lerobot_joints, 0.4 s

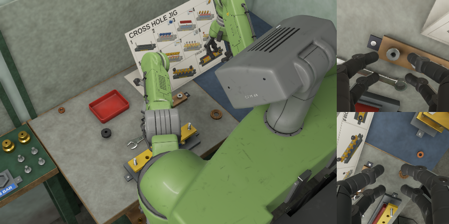R joints 22 9 83 26 108 161 -121, 530 -378 224, 0 0 -100, -88 -47 0, 24, tips 18 -20 146, 18 20 147, -18 20 146, -18 -20 147. L joints -33 43 32 9 148 102 -68, 575 -122 41, 0 0 -100, 35 -94 0, 41, tips 18 29 147, 18 -29 146, -18 -29 146, -18 28 146. Torso joints 766. Base. Camera -155 405 1210, 48 -38 -79, -62 -79 1
{"right_j1.pos": 21.9, "right_j2.pos": 8.9, "right_j3.pos": 82.9, "right_j4.pos": 25.9, "right_j5.pos": 108.4, "right_j6.pos": 161.2, "right_j7.pos": -121.5, "right_grip.pos": 19, "right_thumb_x.pos": 18.0, "right_thumb_y.pos": -20.0, "right_thumb_z.pos": 146.3, "right_index_x.pos": 18.4, "right_index_y.pos": 19.9, "right_index_z.pos": 146.6, "right_middle_x.pos": -18.4, "right_middle_y.pos": 19.9, "right_middle_z.pos": 146.4, "right_ring_x.pos": -18.4, "right_ring_y.pos": -19.9, "right_ring_z.pos": 146.7, "left_j1.pos": -32.9, "left_j2.pos": 43.2, "left_j3.pos": 31.7, "left_j4.pos": 9.4, "left_j5.pos": 148.4, "left_j6.pos": 101.7, "left_j7.pos": -68.5, "left_grip.pos": 33, "left_thumb_x.pos": 17.9, "left_thumb_y.pos": 28.6, "left_thumb_z.pos": 146.5, "left_index_x.pos": 18.4, "left_index_y.pos": -28.9, "left_index_z.pos": 146.1, "left_middle_x.pos": -18.4, "left_middle_y.pos": -29.0, "left_middle_z.pos": 146.1, "left_ring_x.pos": -18.4, "left_ring_y.pos": 28.1, "left_ring_z.pos": 146.4, "t1.pos": 765.9, "forward.pos": 0.0, "left.pos": 0.0, "turn_left.pos": 0.0}

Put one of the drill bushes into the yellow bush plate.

{"right_j1.pos": 21.9, "right_j2.pos": 8.9, "right_j3.pos": 83.0, "right_j4.pos": 25.9, "right_j5.pos": 108.4, "right_j6.pos": 161.3, "right_j7.pos": -121.5, "right_grip.pos": 19, "right_thumb_x.pos": 18.0, "right_thumb_y.pos": -20.0, "right_thumb_z.pos": 146.3, "right_index_x.pos": 18.4, "right_index_y.pos": 19.8, "right_index_z.pos": 146.5, "right_middle_x.pos": -18.4, "right_middle_y.pos": 20.0, "right_middle_z.pos": 146.3, "right_ring_x.pos": -18.4, "right_ring_y.pos": -20.0, "right_ring_z.pos": 146.6, "left_j1.pos": -32.8, "left_j2.pos": 43.7, "left_j3.pos": 29.0, "left_j4.pos": 10.3, "left_j5.pos": 149.4, "left_j6.pos": 99.4, "left_j7.pos": -67.9, "left_grip.pos": 2, "left_thumb_x.pos": 17.9, "left_thumb_y.pos": 8.3, "left_thumb_z.pos": 140.5, "left_index_x.pos": 18.4, "left_index_y.pos": -0.7, "left_index_z.pos": 137.0, "left_middle_x.pos": -18.4, "left_middle_y.pos": -0.8, "left_middle_z.pos": 137.0, "left_ring_x.pos": -18.4, "left_ring_y.pos": -0.2, "left_ring_z.pos": 137.3, "t1.pos": 766.3, "forward.pos": -0.1, "left.pos": 0.1, "turn_left.pos": 0.0}
